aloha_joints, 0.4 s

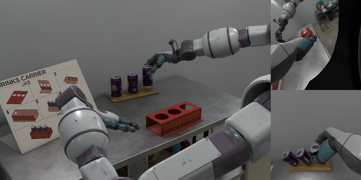R joints 137 23 -116 69 71 -19 105, 1052 27 930, 22 73 -64, 96 -30 0, 50, tips 22 21 153, 30 91 154, 6 92 154. L joints 50 67 1 99 110 -95 -65, 591 488 851, -1 -8 -100, -12 99 -8, 35, tips 73 -128 92, 37 -177 120, 6 -190 126. Torso joints 292. Base. Camera -443 970 1530, 80 -46 -37, -51 -86 -2
[0.880, 1.178, 0.015, 1.732, 1.928, -1.662, -1.141, 0.29, 0.073, -0.128, 0.092, 0.037, -0.177, 0.120, 0.006, -0.190, 0.126, 2.387, 0.405, -2.029, 1.213, 1.247, -0.331, 1.833, 0.42, 0.022, 0.021, 0.153, 0.030, 0.091, 0.154, 0.006, 0.092, 0.154, 0.292, 0.000, 0.000, 0.000]

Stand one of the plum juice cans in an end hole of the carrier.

[0.881, 1.179, 0.015, 1.733, 1.929, -1.662, -1.140, 0.29, 0.073, -0.128, 0.092, 0.038, -0.177, 0.119, 0.006, -0.189, 0.126, 2.474, 0.479, -1.991, 1.451, 1.131, -0.415, 1.958, 0.29, 0.025, 0.060, 0.143, 0.029, 0.066, 0.148, 0.006, 0.077, 0.150, 0.291, 0.000, 0.000, 0.000]
